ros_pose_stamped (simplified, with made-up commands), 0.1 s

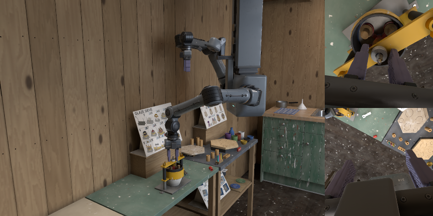R 392 5 693, 0 0 -100, 0 -100 0, 94. L 514 260 170, 0 0 -100, -99 -10 0, 37. Base. Camera 632 1813 774, -4 -98 -18, -100 4 -2
right_pose: {position: {x: 0.3918, y: 0.0049, z: 0.6929}, orientation: {x: 1.000, y: 0.000, z: 0.000, w: 0.000}}
right_gripper: {position: 0.0940}
left_pose: {position: {x: 0.5141, y: 0.2603, z: 0.1701}, orientation: {x: -0.742, y: 0.671, z: 0.000, w: 0.003}}
left_gripper: {position: 0.0367}
base: {forward: 0.0000, left: 0.0000, turn_left: 0.000}

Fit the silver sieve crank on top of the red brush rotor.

right_pose: {position: {x: 0.3919, y: 0.0049, z: 0.6932}, orientation: {x: 1.000, y: 0.000, z: 0.000, w: 0.000}}
left_pose: {position: {x: 0.5141, y: 0.2598, z: 0.1866}, orientation: {x: -0.743, y: 0.669, z: 0.000, w: 0.003}}
left_gripper: {position: 0.0417}
base: {forward: -0.0001, left: 0.0000, turn_left: 0.000}
